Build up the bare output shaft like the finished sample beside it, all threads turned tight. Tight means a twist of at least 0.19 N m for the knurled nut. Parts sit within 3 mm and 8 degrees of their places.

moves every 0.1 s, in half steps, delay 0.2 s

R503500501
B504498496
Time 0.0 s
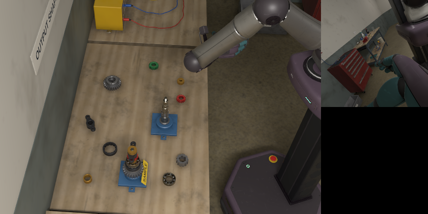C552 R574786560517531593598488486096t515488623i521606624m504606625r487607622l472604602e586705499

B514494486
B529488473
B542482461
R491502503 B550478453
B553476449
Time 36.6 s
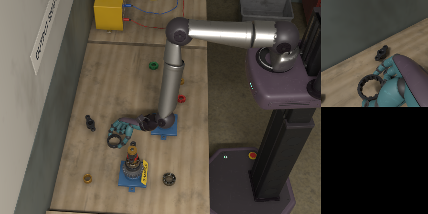C552 R469864499441569457441500581036t515510624i515578625m506544566r491540559l479539553e525753533

R589394551502512499500
R590396549500512500500
R592400553500512500500m500501498r500501499l500501499
R595404556498514501500
R600414558499514503500
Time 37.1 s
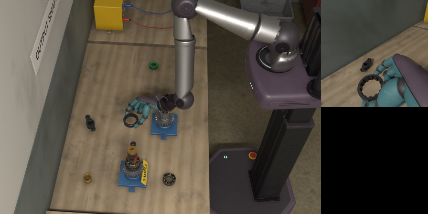C552 R485845508439569462448500585036t515510624i515579625m506544564r490541557l479540551e530732541

R608428562498512504500r500502499l500501500
R609448561498510504500
R606472559499508503500
R589492548499508503500
R569510535
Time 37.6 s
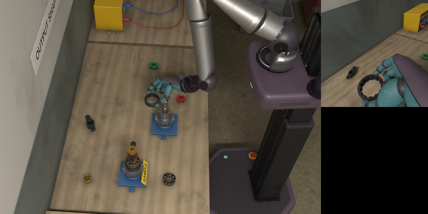C552 R506831521435568467455500589037t515510624i515578625m506545562r490543556l478542551e537720548

R545514523
R525510513
R512504504
hold
hold
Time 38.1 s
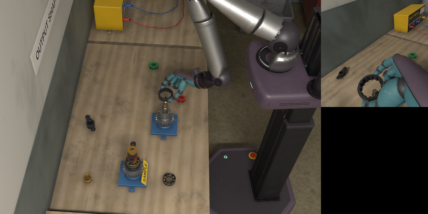C552 R516833526433568468457500590037t515510624i515578625m506545562r490543556l478542551e535725550

hold
R502516503500504500500
R502534506500506500500
R502558506500508500500
R502572503e472586501
R503588501
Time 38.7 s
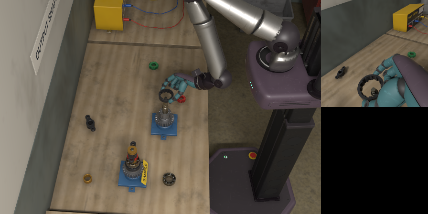C552 R516836526433568470459500591037t515510624i515578625m506545562r490543556l478542551e533731550

R504594502
R503584501
R503568501
R503548501
R503536501
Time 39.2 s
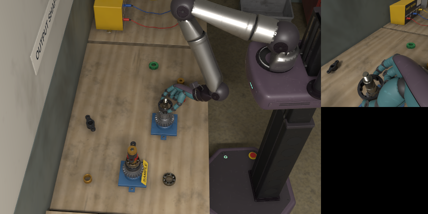C552 R516854526432567471461500592037t515510624i515578625m506545562r490543556l478542551e528750549

R503528501
R501526502
R503526501
R503524501
R503516501
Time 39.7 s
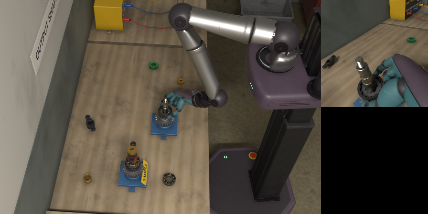C552 R516862526432568471461500592037t515510624i515579625m506545562r490543556l478542551e527757548

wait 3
Rt501511500i501489499
R501498502t499500500i499500500
Rt500498500i500502500
R503494501t500496500i500504500
R509480504500498500500t500491500i501512500m500499503r500499502l500499501
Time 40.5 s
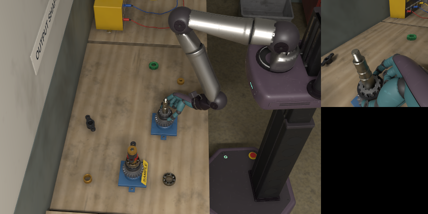C552 R516864526432568471461500592040t516508624i515580625m506545562r490543556l478542551e527759548

R521462503499496498500i500511500m500499507r500500504l500500503
R545444500501492497500t500497500i500507500m500498507r500499504l500499503
R568436488504488495500t500501500i500501500m500500506r500497504l501498505
R582456458505484492500m500500505r500497504l501499503
R577484423506480491500r500499505l500500503
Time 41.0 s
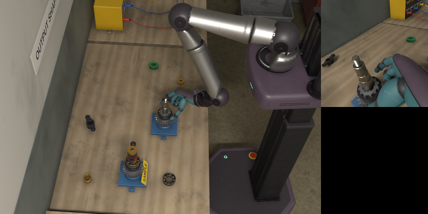C552 R522857526435569469457500590052t516501625i515592625m506543570r490541561l478540555e528753548

R552512394505476492500l500500502
R522522377506472494500r500500502
R493526369502466496500m500500501r500500501
R479526369501460497500l501500501
R471534372498456501500
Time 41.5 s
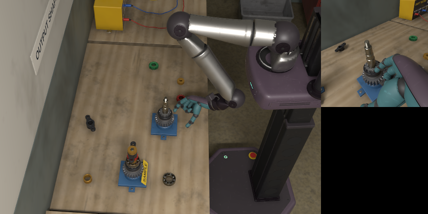C552 R531857505444574461442499581051t515502625i515591625m506543574r490540565l478540558e525759533

R472542376497454502500
R475554381497456502500l500499501
R482560389496462500500
R488556410497472502500
R495544432498482501500
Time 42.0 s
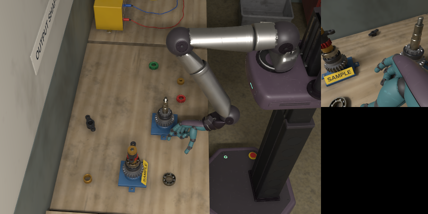C552 R526867478459572445420500560051t515502625i515591625m506543574r490540566l479539560e525762518

R499526461
hold
R501502497500498500500
hold
hold
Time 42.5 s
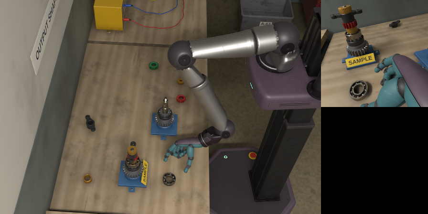C552 R525873469463572441415500553051t515502625i515591625m506543574r490540566l479539560e526767512

hold
R496508493t500504500i500495500
R489518483
R480534468t500504500i500496500
R473542458t500504500i500495500
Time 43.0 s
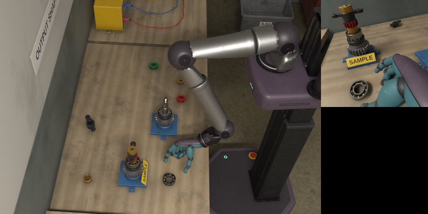C552 R524875467463572441415500553045t515505625i515587625m506543574r490540566l479539560e527767512

R473542458t500504500
R480536465499500498500t500504500i500495500
R489522479t500504500i500495500
R495510492t500504500i500495500
Rt500504500i500495500
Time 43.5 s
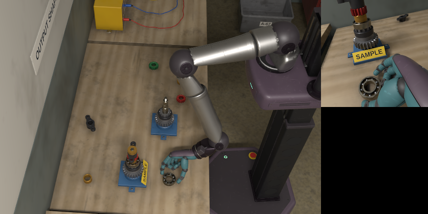C552 R519882460464572441415501553036t515511625i515580626m506543574r490540566l479539560e528773508

R501500502t500503500i500501500
Rt500504500i500502500
Ri500495500
Rt500510499i501486498m500500497r500500498l500501498
Rt501518497i502479496r500500497l501500497
R502488506t501520497i502480496m500500497r500500497l501500497
R502470511t501522496i502479496m500500497r500500497l501501497
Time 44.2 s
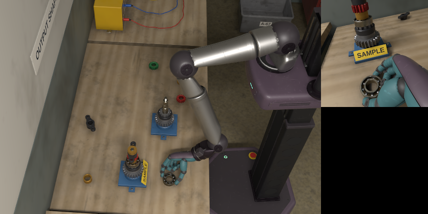C552 R519883459464572441415501553030t515515625i515576625m506543573r490540565l479539559e528773508

R503444527m500500497r500500497l501500497
R505418549500502500500t502521496m500500497r500500497l500500498
R507400571i502479495m500500497r500500497l500500498
R506392588502504499500
R507394597m500500497r500501498l500501498
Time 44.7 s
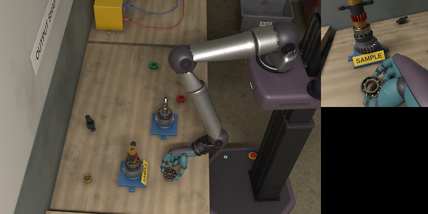C552 R519873464464572441415501553029t514516624i515576626m506543568r491540560l479539554e526763513

R506398603502504499500
R505400606502504499500
R502402608m500501498r499501499l500501499
R498404610501504502500
R495406612499502503500
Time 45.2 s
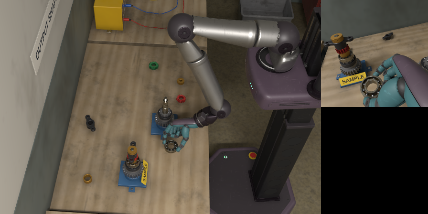C552 R520850487463573443417501556029t514515624i515576625m506544564r490541557l479541552e527739529

R490412615497502502500t503521496m500501499r500501499l500501499
R484420621497502502500
R482440622
R484462617
R489488599
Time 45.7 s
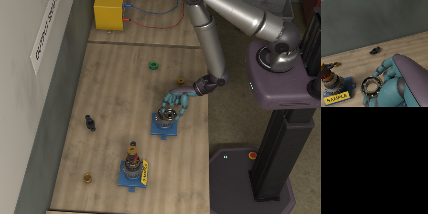C552 R517832511461572443418501557030t515515624i515576625m506545562r490542556l478542551e539716547

R491508576
R496516550
R500512526498502501500
hold
hold
